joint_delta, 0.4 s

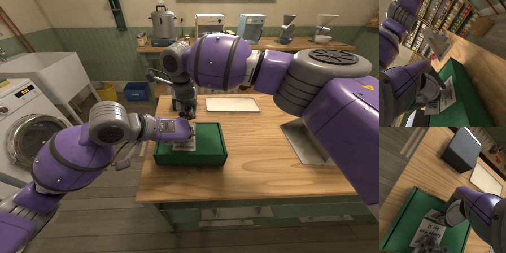R joints 120 9 -93 74 90 -98 73, 495 16 966, -61 -5 -79, 78 -22 -59, 0, tips 15 37 125, 17 49 125, 6 45 62, -10 43 56. L joints 58 36 -33 133 60 -70 -27, 426 19 966, 40 -19 -90, -8 97 -24, 0, tips 13 -39 123, 16 -57 126, 6 -44 74, -10 -40 66. Torso joints 415. Base. Head 0 46. Camera 172 0 1298, 70 0 -72, 0 -100 0

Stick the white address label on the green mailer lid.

R502501502501501498500515t501490499i498522499m500498507r500499505 L493500497492500505493509t512512503i500500500m500500500r500500501 B500500500 E500500
